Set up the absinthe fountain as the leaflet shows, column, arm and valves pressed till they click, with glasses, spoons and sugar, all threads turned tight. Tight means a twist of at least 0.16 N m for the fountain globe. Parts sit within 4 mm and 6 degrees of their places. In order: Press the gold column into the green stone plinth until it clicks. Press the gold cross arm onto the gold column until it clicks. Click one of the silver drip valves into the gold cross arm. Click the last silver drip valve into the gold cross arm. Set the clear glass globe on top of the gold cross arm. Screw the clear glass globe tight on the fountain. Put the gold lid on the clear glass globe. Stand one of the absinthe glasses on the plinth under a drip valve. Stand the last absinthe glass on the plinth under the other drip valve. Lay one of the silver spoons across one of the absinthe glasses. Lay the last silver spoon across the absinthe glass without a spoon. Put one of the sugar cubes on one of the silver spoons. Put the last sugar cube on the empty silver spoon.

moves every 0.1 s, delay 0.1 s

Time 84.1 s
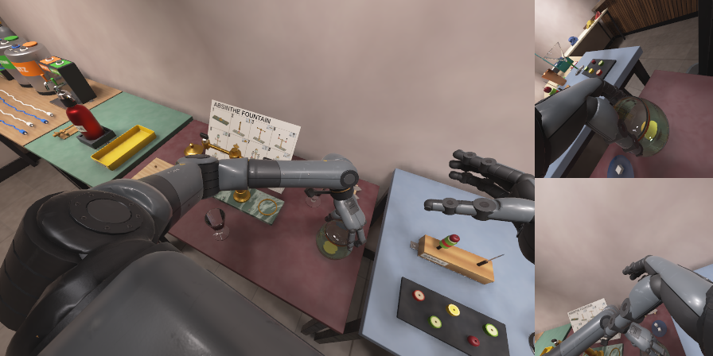C551 R572569302435534568570494571096t517487622i529606623m506607625r482607621e607579169 L557658322501600499445501584089t517508624i528400626m506405625r487460566e461594326

Lt501472502i499512502m500515499
Lt501475502m500516499r500500497
Li499512502r500500497
Lm500516499
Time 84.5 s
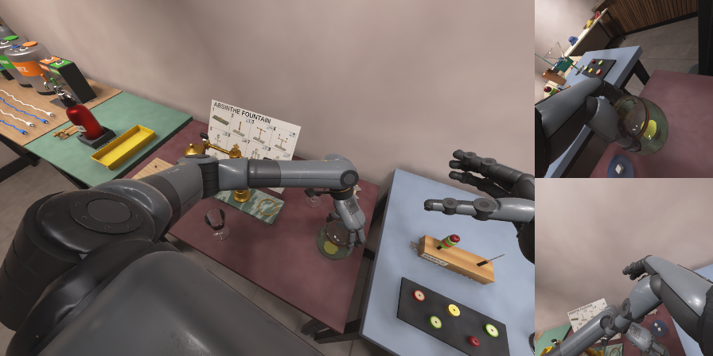C551 R572569302435534568570494571096t517487622i529606623m506607625r482607621e607579169 L557658322501600500445501584083t516503624i528402626m506404625r487460563e461594326

Li499510502r500500497
hold
L500499500
L500493500t502475502r500499498
L499486500500498500500
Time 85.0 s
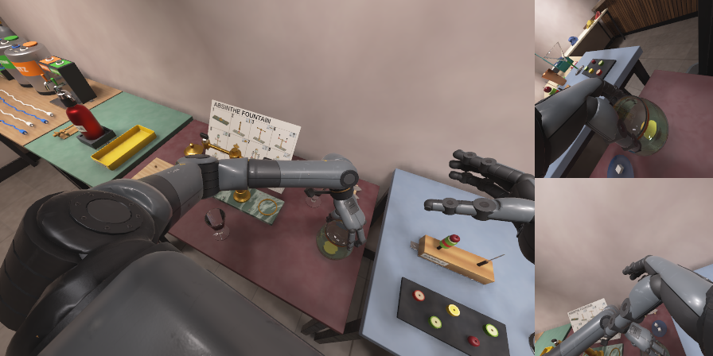C551 R572569302435534568570494571096t517487622i529606623m506607625r482607621e607579169 L557658322501600499445501584083t516503624i528402626m506405625r487460559e461594326

L498481502500492500500
L496480503500487500500r500499499
L494480504500484500500e480494504
L494479506500482500500e478493503
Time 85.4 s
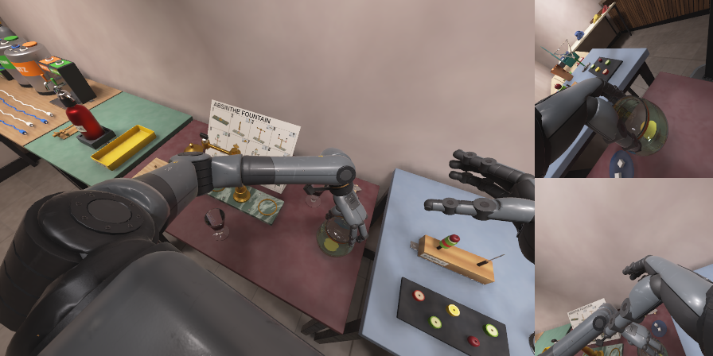C551 R572569302435534568570494571096t517487622i529606623m506607625r482607621e606579169 L556652322500600499437501577083t516503624i528402626m506405625r487458558e457593327

L493479507500481500500
L492478507500481500500
L491477508500481500500
L490475509500482499500
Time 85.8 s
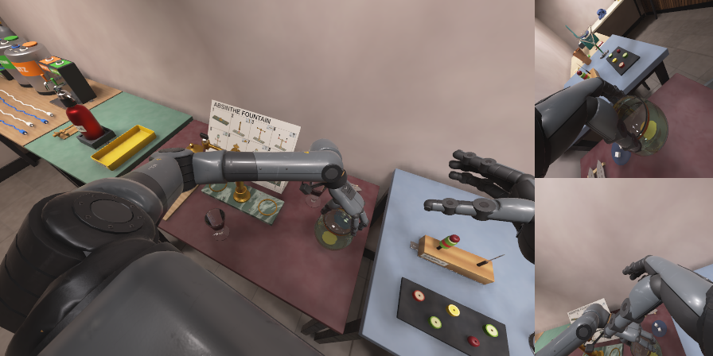C551 R572570302435534568570494571096t517487622i529606623m506607625r482607621e606579169 L553643325500600500418500557083t516503624i528402626m506405625r487458557e447591328

L489474509500482500500
L489473510500481500500
L488471511500481500500
L487470512500482500500
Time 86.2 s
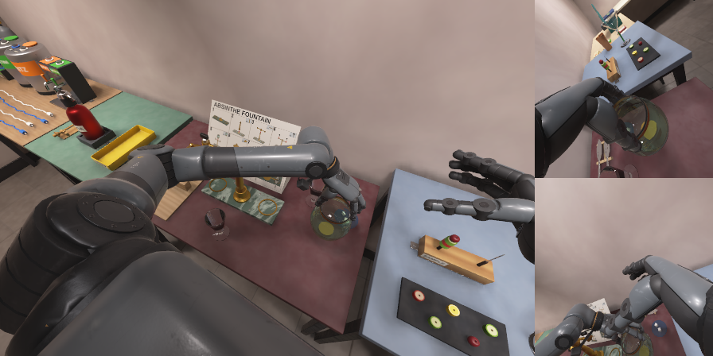C551 R572570302435534568570494571096t517487622i529606623m506607625r482607621e607579169 L549633330500600500405500532083t516503624i528402626m506405625r487458557e438588328

L486468513500482500500
L485467514500482500500
L483465516500482500500
L482464517500482500500
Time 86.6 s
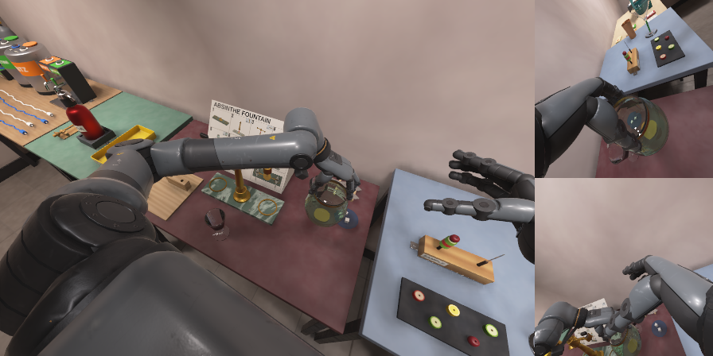C551 R572570302435534568570494571096t517487622i529606623m506607625r482607621e606579169 L543620336501600500400501505083t517503624i528402626m506405625r487458557e430584327

L480462518500481500500
L478461518500481500500
L476460520500482500500
L475460521500482501500
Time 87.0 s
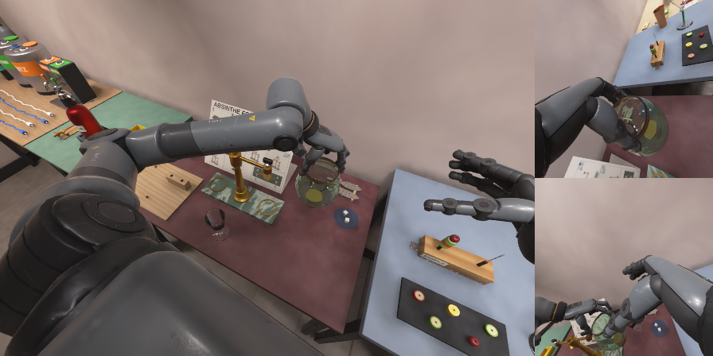C551 R572570302435534568570494571096t517487622i529606623m506607625r482607621e606579169 L534604344501600500403501477083t517503624i528402626m506405625r487458557e423577327

L474460522500482501500
L472462522500482500500
L471466522500481500500
L470470522500481501500
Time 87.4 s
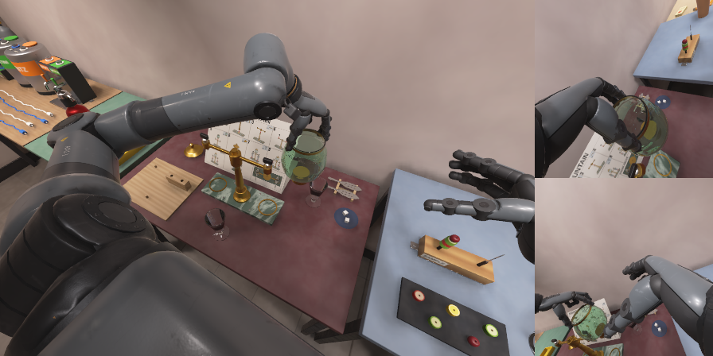C551 R572570302435534568570494571096t517487622i529606623m506607625r482607621e606579169 L523588353501600500412501452083t517503624i528402626m506405625r487458557e416567325

L470475520500482501500
L471480519500482500500
L472485517500482500500
L473489515500481501500t502476502r500499499
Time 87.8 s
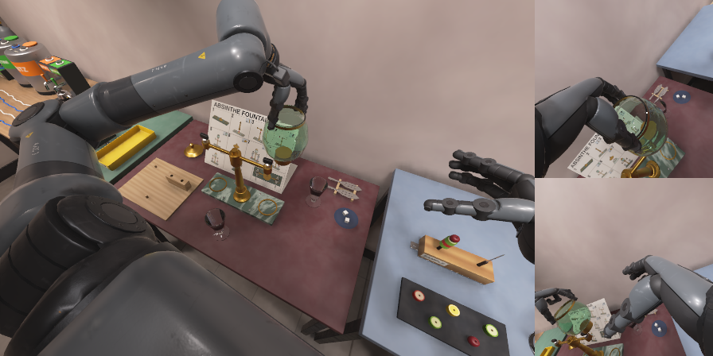C551 R572570302435534568570494571096t517487622i529606623m506607625r482607621e607579169 L510577362501600500429500430083t516503624i528402626m506405625r487458557e410560322

L473494514500481501500
L474498513500482500500
L475501512500482500500
L475503511500481501500
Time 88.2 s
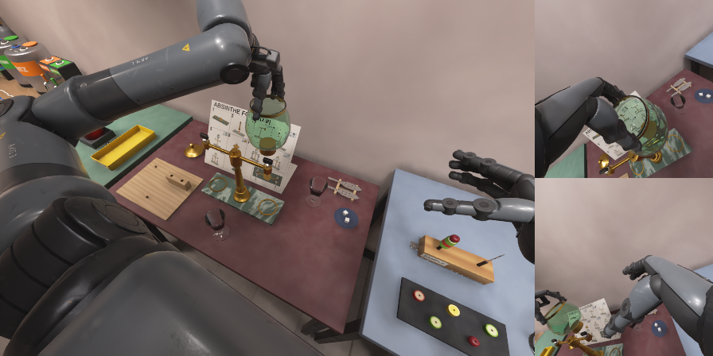C551 R572570302435534568570494571096t517487622i529606623m506607625r482607621e607579169 L499575369500600500451500413083t517503624i528402626m506405625r486457556e405557318

L475504510500481501500
L475506509501482501500
L476507509501482500500
L475508509500481500500
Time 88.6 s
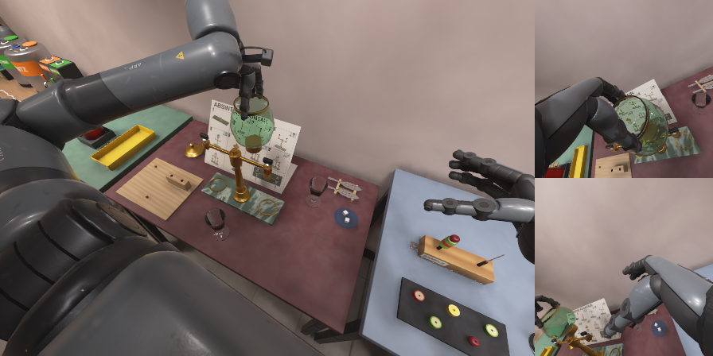C551 R572570302435534568570494571096t517487622i529606623m506607625r482607621e607579169 L488578374500600500477500403083t517503624i528402626m506405625r486457556e402556314

L475508509500481500500
L475508508500482501500
L479506507500485501500
L484504505500489501500
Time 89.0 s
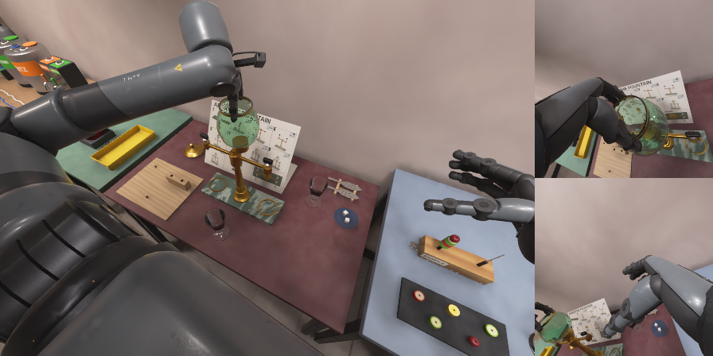C551 R572570302435534568570494571096t517487622i529606623m506607625r482607621e607579169 L477582378500600500505500400083t517503624i528402626m506405625r486457556e400557312

L491501503500494500500
hold
hold
L500498499
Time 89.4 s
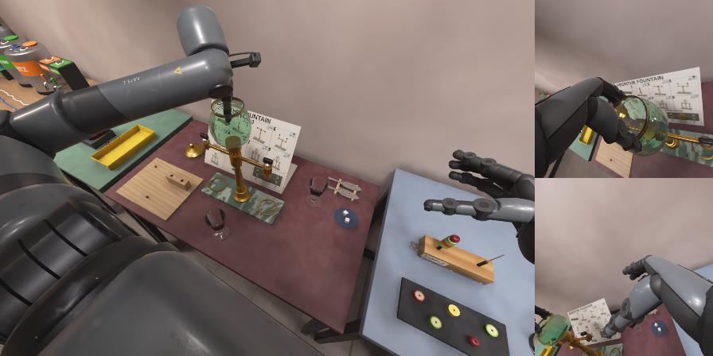C551 R572570302435534568570494571096t517487622i529606623m506607625r482607621e607579169 L472583379500600499516499401083t517503624i528402626m506405625r486457556e399558311

hold
hold
hold
Lt501477502i500510502
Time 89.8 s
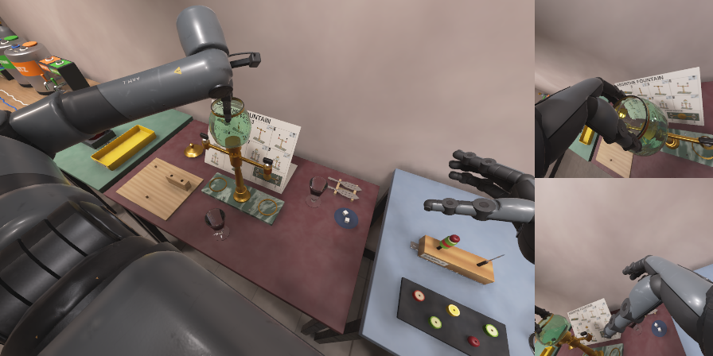C551 R572570302435534568570494571096t517487622i529606623m506607625r482607621e607579169 L472583379500600499516499401083t517503624i528402626m506405625r486457556e399558311

hold
Rr501492501
Rr503463497
Rr505438472
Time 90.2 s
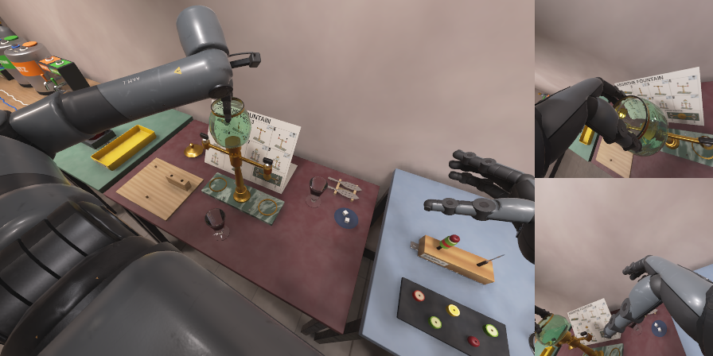C551 R572570302435534568570494571096t517487622i529606623m506607625r482605621e607579169 L472583379500600499516499401084t517503624i528402626m506405625r486457556e399558311

Rr504445451
Rr502471454
Rr500493474
hold
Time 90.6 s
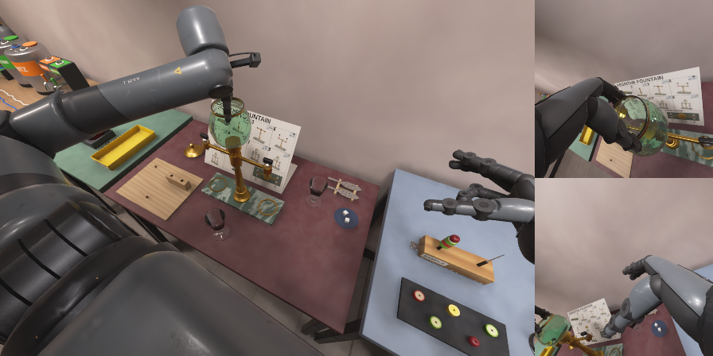C551 R572570302435534568570494571096t517487622i529606623m506607625r487541579e607579169 L472583379500600499516499401084t517504624i528402626m506405625r486457556e399558311

Rr500500494
hold
R499497500501500503500
R497494501502500507500e500502503
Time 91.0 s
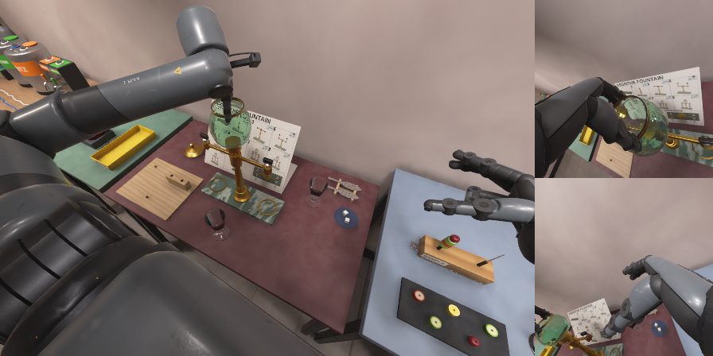C551 R572570302435534568570494571096t517487622i529606623m506607625r487540568e607579169 L472583379500600499516499401084t517504624i528402626m506405625r486457556e399558311

R495489502502500513500e501502504
R494485503503499518500e501504507
R493481504503498523500e502507508
R493477505504498529500e502508510
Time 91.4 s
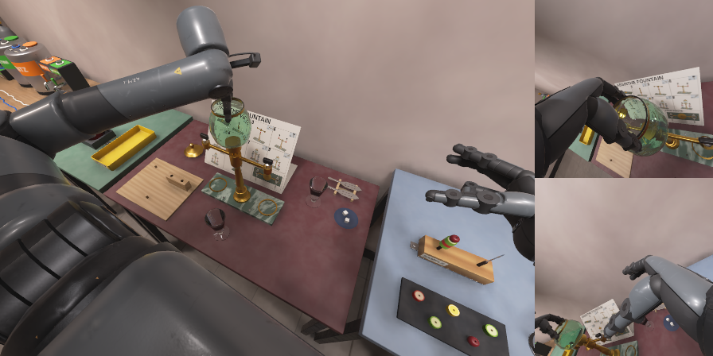C551 R570565303430520568570504571096t517487622i529606623m506607625r487540567e607580171 L472583379500600499516499401084t517504624i528402626m506405625r486457556e399558311

R494472506504497534500e502509512
R495469506504496539500e502511515 Lt500478502i500511502m500516500
R497467506503495543500e502511517
R500466507502493547500e502512519
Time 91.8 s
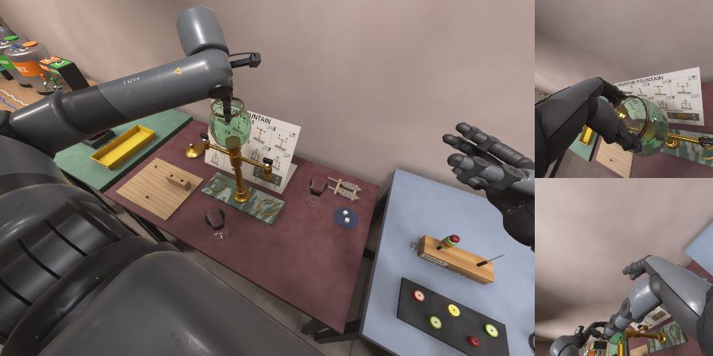C551 R568552306427480565558532575096t517487622i529606623m506607625r487540567e608584176 L472583379500600499516500401084t517504624i528402626m506405625r486457556e399558311

R503466508501491551500e503511522
R506469510500489555500e503511524
R509471512498486558500e502511526
R511476514496484560500e502510528
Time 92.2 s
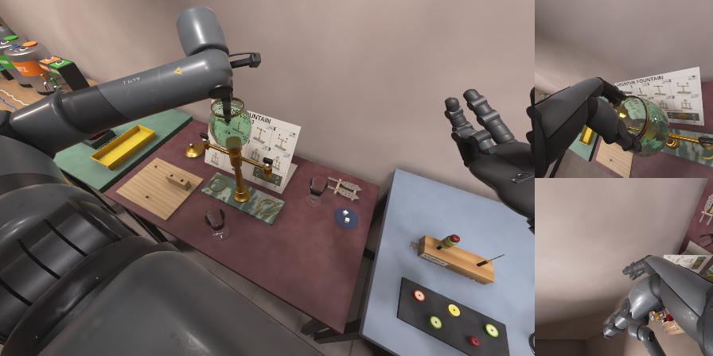C551 R570536309454432556512558580096t517487622i529606623m506607625r487540567e609589185 L472583379500600499516499401083t516504624i528403626m506405626r486457556e399558311

R511482518495483561500
R509488522493481562500
R506495526491478563500e500505534
R500502530489477564500e500503535
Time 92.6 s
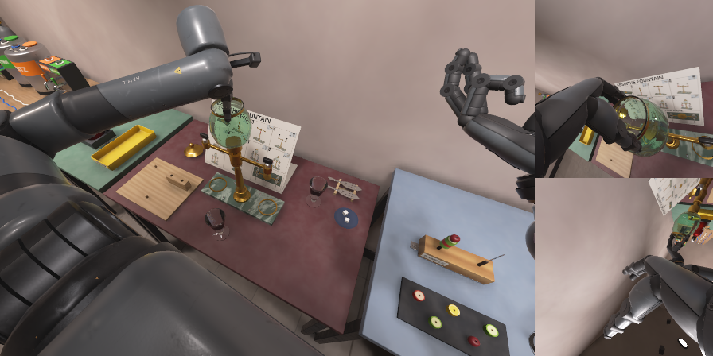C551 R576527318512419558442541570096t517487622i529606623m506607625r487540567e610592199 L472583379500600499516500401083t516504624i528403626m506405626r486457556e399558311

R494508533488477563500e500501537
R486514535486477562500e499498537
R478519538484477562500e498495539
R468527544479477562500e496492544
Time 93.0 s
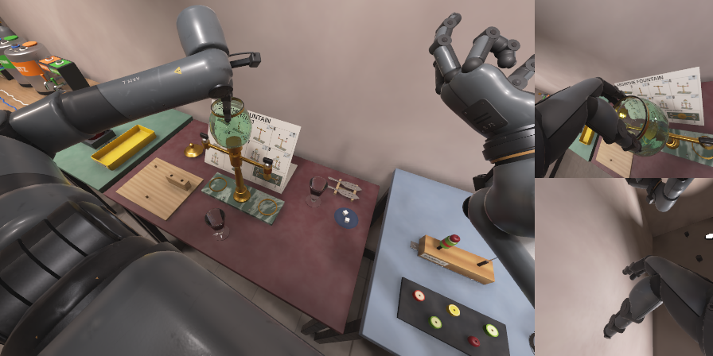C551 R575532333548463580412476541096t517487622i529606623m506607625r487540567e610593215 L472583379500600499516499401083t516504624i528403626m506405626r486457556e399558311

R456535550474478561500e493488550 L500499499
R445542550470482558500e491482553
R437548544467487553500e488478552
R433552534465491547500e486476548
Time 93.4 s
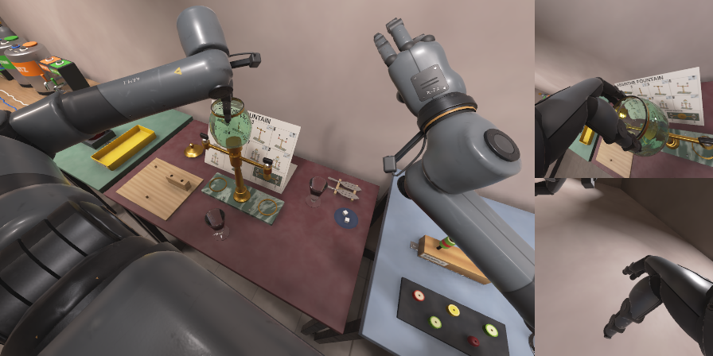C551 R557549354523532592450423539096t517487622i529606623m506607625r487540567e607589236 L472583379500600500516500401083t516504624i528403626m506405626r486457556e399558311

R434553523465496540500e484474544
R440553514465501533500e483472540
R448552507466505527500e482471536
R457551501469509521500e481471532
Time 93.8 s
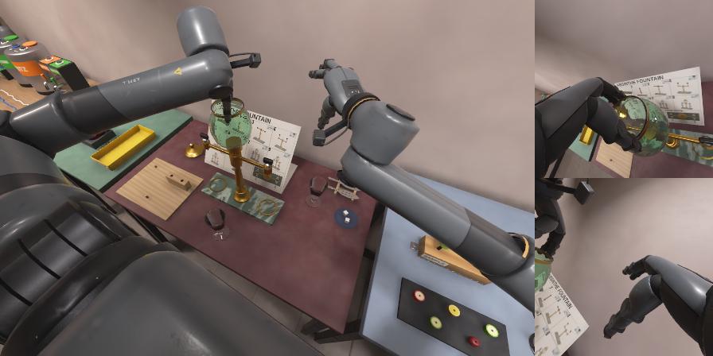C551 R528573365484575564494435576096t517487622i529606623m506607625r487540567e600578255 L472583379500600499516499401083t516504624i528403626m506405626r486457556e399558311

R466548497472512515500e481474527
R475544494475514511500e481476523
R483538493479515507500e482477519
R490532492482515504500e483479516
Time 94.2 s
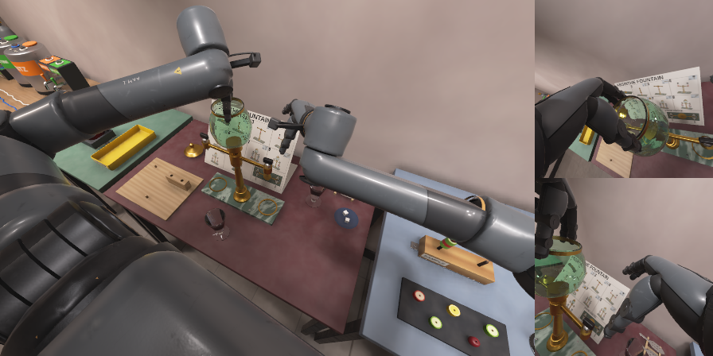C551 R512595363470590532521474594096t517487622i529606623m506607625r487540567e592567267 L472583379500600499516499401083t516504624i528403626m506405626r486457556e399558311

R495527492486513502500e485484513
R499522493489512501500e488486510
R500517494492510500500e490487508 Lt502477502i500510502m499515499
R501511496495507499500e493490505
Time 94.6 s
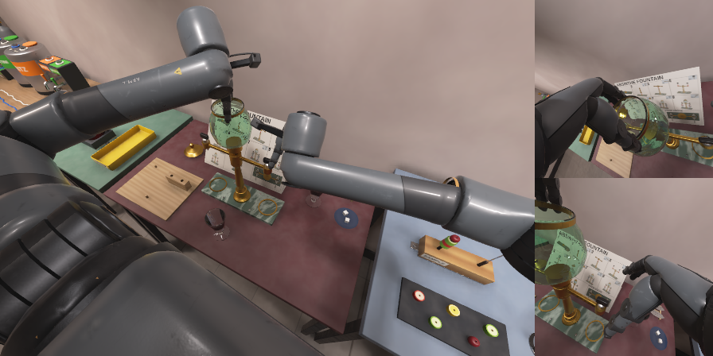C551 R509608360471594518541496591096t517487622i529606623m506607625r487540567e585560273 L472583379500600499516499401083t516504624i528403626m506405626r486457556e399558311

R501505497497504499500e495496503
Re498498501
R500500499
hold
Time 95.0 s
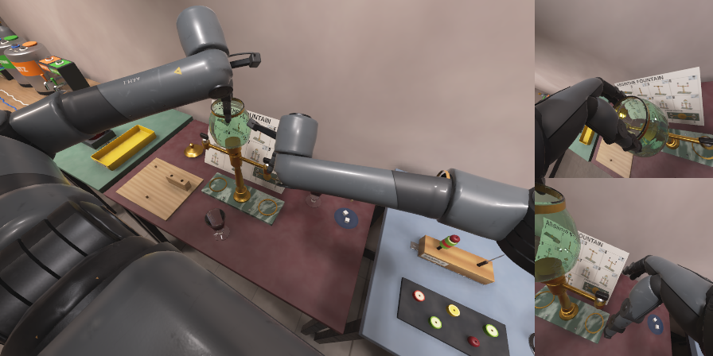C551 R510611359473595515548500588096t517487622i529606623m506607625r487540567e583557274 L472583379500600499516499401084t517504624i528402626m506406626r486457556e399558311

hold
hold
hold
hold
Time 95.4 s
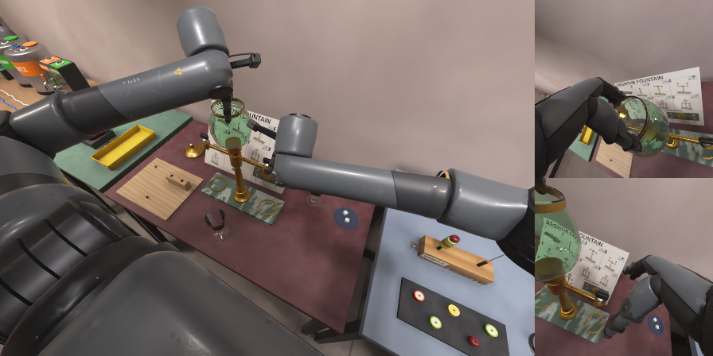C551 R510612359473595515548500588096t517487622i529606623m506607625r487540567e583558274 L472584379500600499516499401084t517504624i528403626m506406626r486457556e399558311

R501499498
hold
R500499499
hold
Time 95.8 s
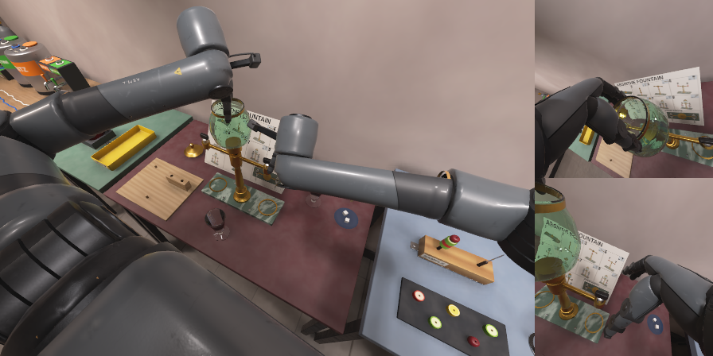C551 R510611359473595515548500588096t517487622i529606623m506607625r487540567e583558274 L472584379500600499516499401084t517504624i528403626m506406626r486457556e399558311

hold
R496504503500499500500t500504501i500496501m500496500
R492509506499498501500t500510502i499491501m500490500
R486515508t500511502i499489501m500488500
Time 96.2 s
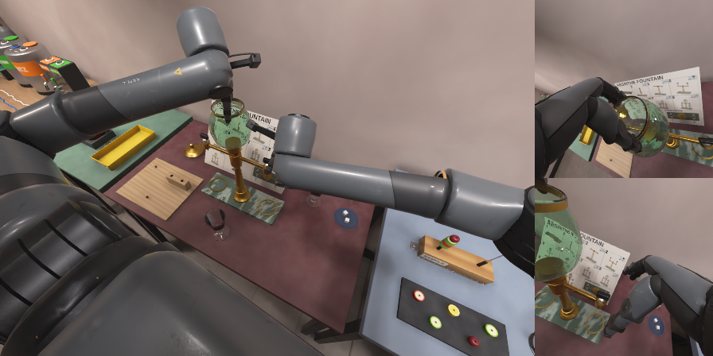C551 R508613360473595514547500588096t517489623i529603624m506605625r487540567e582558275 L472584379500600499516499401084t517504624i528403626m506406626r486457556e399558311

R482519509500499500500t500511501i499488500m500488500
R483518508t500511500i499488500m500488500
R488513505t500509500i499488500m500488500
R494506502t500510500i499488500m500488500
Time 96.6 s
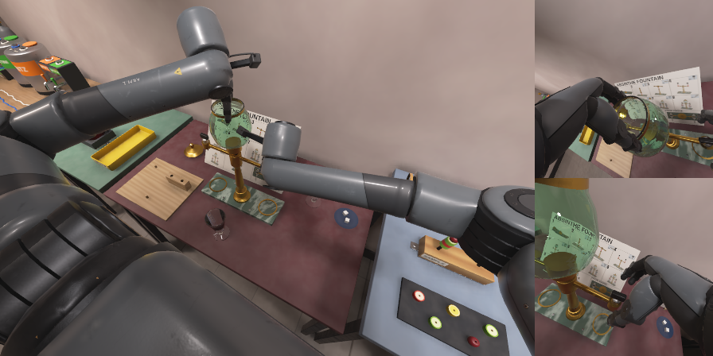C551 R502620364472595513546501589068t517504624i527588625m506589625r487540567e575562277 L472584379500600499516499401084t517504624i528403626m506406626r486457556e399558311

Rt500511500i499488500m500488500 Lt501477502i500511502m499514499
Rt500510500i499488500m500488500 Li500511502m499514499
Rt500502500i500495500m500495500 Li500510502m499514499
Rt500502500i499494500m500495500 Li500510502m499514499
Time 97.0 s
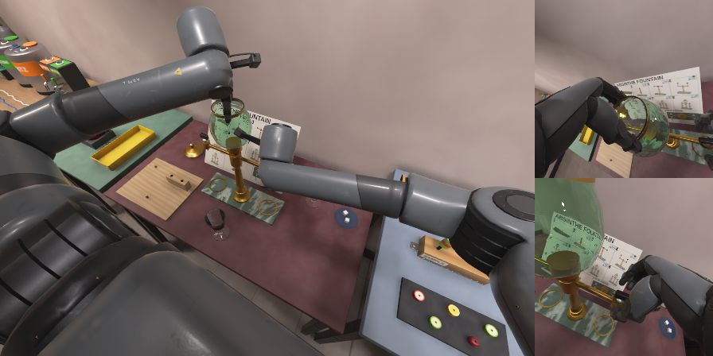C551 R501621364472595513546501589042t517515624i526573625m506575625r487540567e573563278 L472584379500600499516500401084t517504624i528403626m506406626r486457556e399558311

Rt500503500i499494500m500495500 Li500510502m499514499
Li500511502m499514499
Rt500505500i499494500m500495500 Li500511502m499514499
Rt500506500i499494500m500495500 Li500510502m499514499
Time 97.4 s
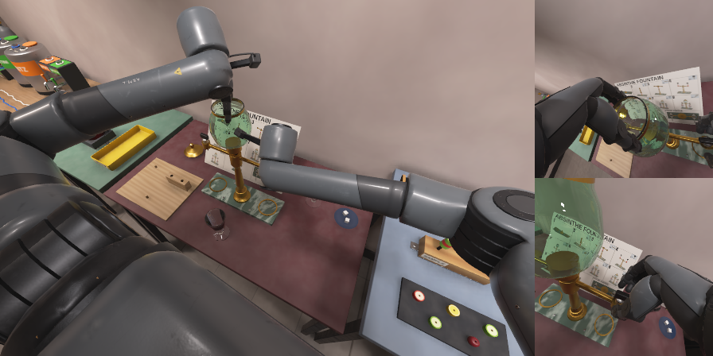C551 R501621364472595513546501589034t517517624i525567625m506569625r487540567e573563277 L472584379500600499516499401084t517504624i528403626m506406626r486457556e399558311

Rt500506500i499494500m500495500 Li500510502m499514499
Rt500506500i499494500m500495500 Li500510502m499514499
Rt500507500i499494500m500495500 Li500511502m499514499
Rt500507500i499494500m500495500 Li500511502m499514499
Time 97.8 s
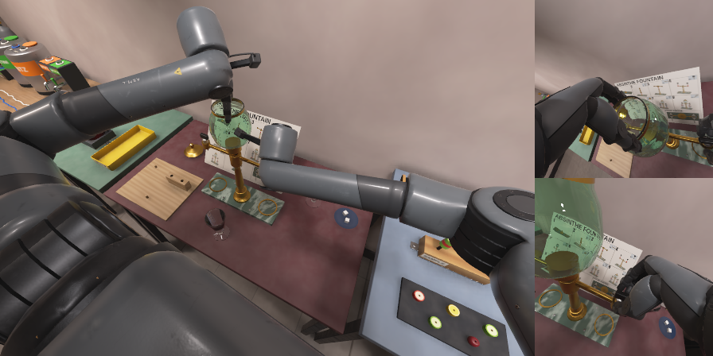C551 R501621364472595513546501589021t517524624i525560625m506564625r487540567e573563277 L472584379500600499516499401084t517504624i528403626m506406626r486457556e399558311

Rt500507500i500499500m500495500 Li500510502m499514499
Rt500507499i500500499m500495500 Li500510502m499514499
Rt500507500m500494500 Li500510502m499514499
R499500499t500506499m500500499 Li500511502m499514499
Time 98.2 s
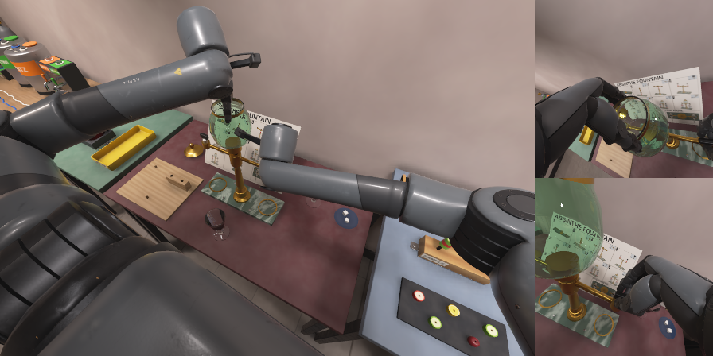C551 R501621364472595513546501589010t517532624i525558625m506559625r487540567e573563277 L472584379500600499516499401084t517504624i528403626m506406626r486457556e399558311

Rt500509497i499494498m500495497r500500499 Li500511502m499514499
Rt502518493i499489497m500490495r500500497 Li500510502m499514499
Rt503525490i499485495m500485493 Li500510502m499514499
Rr500500497 Li500510502m499514499
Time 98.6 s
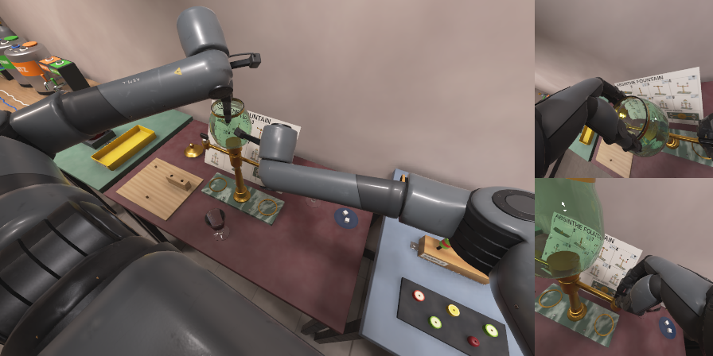C551 R501621364472595513546501589007t517534623i524557625m506558625r487540565e573563278 L472584379500600499516499401084t517504624i528403626m506406626r486457556e399558311

Rt503525490r500500497 Li500511502m499514499
Rt504525490r500500497 Li500511502m499514499
Rr500500497 Li500511502m499514499
L500499499i500510502m499514499
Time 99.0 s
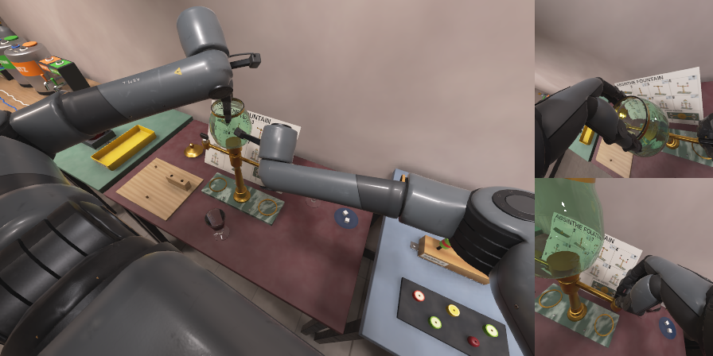C551 R501621364472595514546501589006t517534623i524556625m506558625r487540561e573563278 L472584379500600499516499401083t517504624i528403626m506406626r486457556e399558311

Rr500501497 L500503499i501510502m499514499
L499507498501499499500i500511502m499514499
L499509498i500511502m499514499
Rr500501498 L500509499500500499500i501511502m499514499
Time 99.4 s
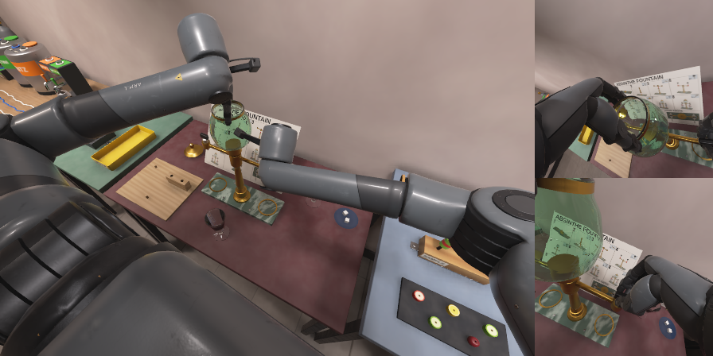C551 R501621364472595514546501589006t517534623i524556625m506558625r487541558e573563278 L472586379501600500516500401084t517505624i528403626m506406626r486457556e398559310

L500508499i501510502m499514499
Li501510501m499514499
Li501510501m499514499
Li501510501m499514499
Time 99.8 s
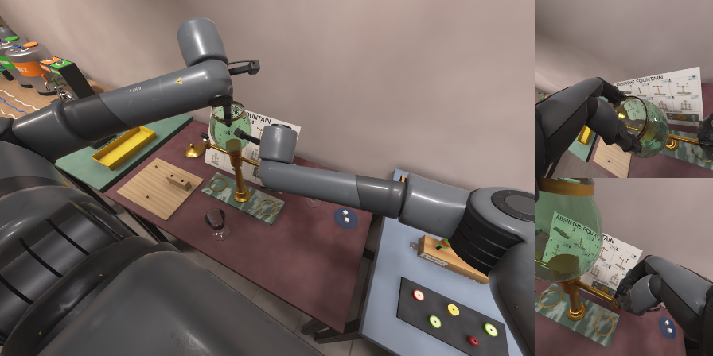C551 R501621364472595514546500589006t517534623i524557625m506558625r487542557e573563278 L472586380501600501516501401083t516505624i528404626m506406625r486457556e398560310

L500506500i501508501m499513499
L500502500i501507502m499513500
L500498500i501507502m499513500
L500494500i501508502m499514500
L500491500i501511502m499515499
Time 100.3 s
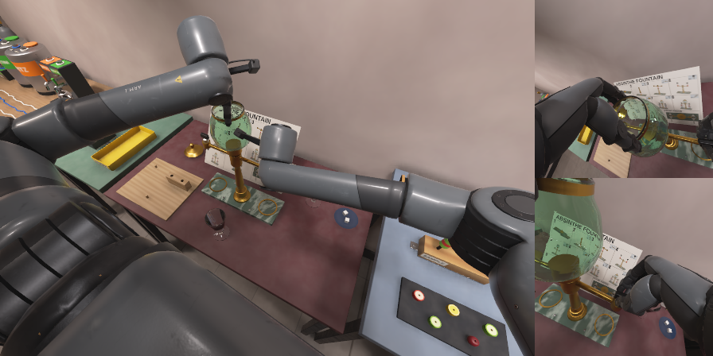C551 R501621364472595514546501589006t517534623i524556625m506557625r487542556e573563278 L472586379501600500516500401084t516504624i528402626m506406625r486457556e398560310

L500490500i501511502m499514499
Li501510502m499514499
Li501510502m499514499
Li501510502m499514499
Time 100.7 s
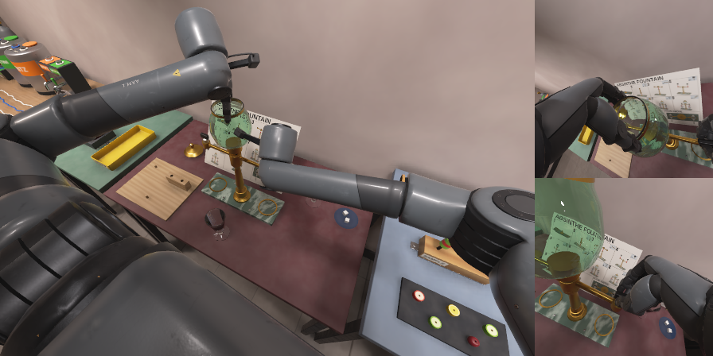C551 R501621364472595514546501589006t517534623i524556625m506557625r487542556e573563278 L472584379501600500516500401083t516504624i528403626m506406626r486457556e399559310

Li501511502m499514499
Li501510502m499514499
Lt502477503i501510502m499514499
Li501510502m499514499
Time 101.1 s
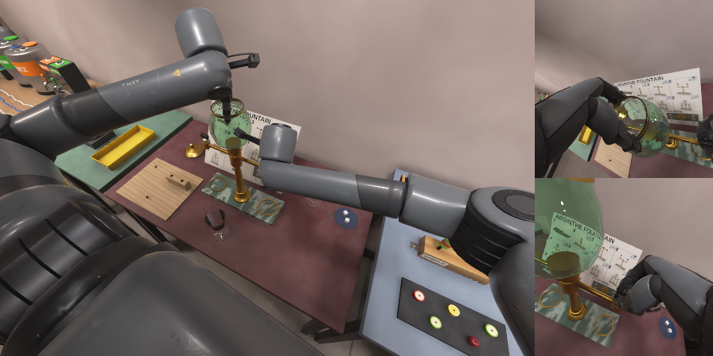C551 R501621364472595513546501589006t517534623i524556625m506557625r487542556e573563278 L472584379501600500516500401083t516504624i528403626m506406626r486457556e399559310

L500498498i501510502m499514499
Li501510502m499514499
Li501510502m499514499
Rt504525490i499486494m500488494r500501500 Li501510502m499514499
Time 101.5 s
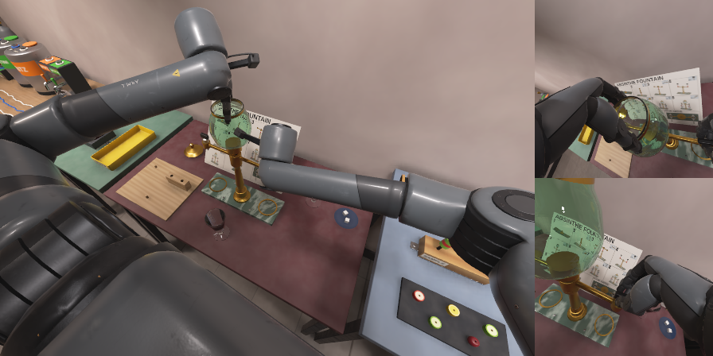C551 R501621364472595513546501589006t517534623i524556625m506557625r487542556e573563278 L472584379501600500516500401084t517505624i528403626m506406626r486457556e399559310

Li501510502m499514499
Li501510502m499514499
L501499500i501510502m499514499
L500502501501501500500i501510502m499514499
